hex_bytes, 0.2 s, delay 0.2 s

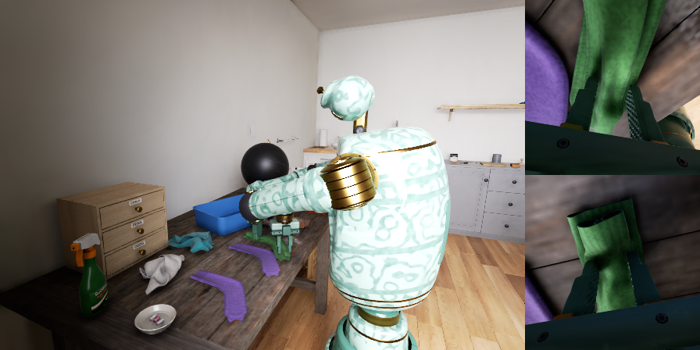R -21 522 1233, 1 100 1, 44 -1 90, 32. L 89 520 1087, 1 100 1, 99 -1 15, 32. Base. Camera 539, 0 19 98, 100 0 0

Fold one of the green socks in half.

7F7802801800800800A247FD808805800800800A33800800800
